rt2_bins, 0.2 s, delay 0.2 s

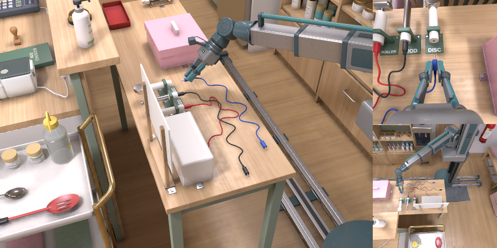R 628 589 58, -1 67 -74, 100 2 0, 11. Camera -562 936 988, 70 -19 -69, -29 -96 -3

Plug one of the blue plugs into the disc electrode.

0 128 139 128 128 128 128 255
